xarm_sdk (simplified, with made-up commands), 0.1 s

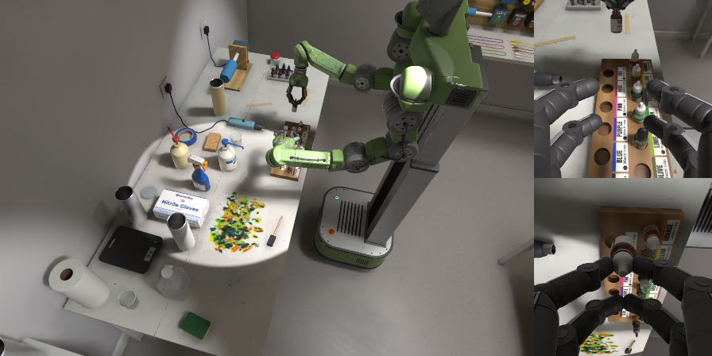R 489 -190 175, 1 32 -95, -100 -7 -3, 12, tips 19 -14 146, 18 14 146, -18 6 143, -18 -6 143. L 474 61 187, 0 -88 -47, -100 0 0, 40, tips 19 27 147, 18 -28 147, -18 -27 147, -18 28 147. Base. Camera 319 1092 1328, 14 -56 -82, -97 -25 1
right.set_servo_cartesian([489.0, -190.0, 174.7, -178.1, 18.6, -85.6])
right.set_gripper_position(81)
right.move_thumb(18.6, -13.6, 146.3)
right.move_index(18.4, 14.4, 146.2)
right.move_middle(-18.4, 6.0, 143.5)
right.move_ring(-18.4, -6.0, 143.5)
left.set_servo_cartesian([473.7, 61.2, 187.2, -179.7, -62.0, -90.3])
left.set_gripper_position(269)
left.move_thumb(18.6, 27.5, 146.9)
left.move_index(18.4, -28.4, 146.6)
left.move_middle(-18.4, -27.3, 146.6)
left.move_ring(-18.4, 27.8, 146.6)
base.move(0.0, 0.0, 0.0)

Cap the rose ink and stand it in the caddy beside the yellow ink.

right.set_servo_cartesian([477.9, -165.8, 186.8, -168.2, 17.8, -56.9])
right.set_gripper_position(0)
right.move_thumb(18.7, -3.5, 142.2)
right.move_index(18.4, 1.0, 141.0)
right.move_middle(-18.4, -0.1, 140.5)
right.move_ring(-18.4, 0.2, 140.5)
left.set_servo_cartesian([473.7, 61.2, 187.1, -179.7, -62.0, -90.3])
left.move_index(18.4, -28.4, 146.5)
left.move_middle(-18.4, -27.5, 146.7)
left.move_ring(-18.4, 27.3, 146.7)
base.move(0.1, 0.1, 0.0)
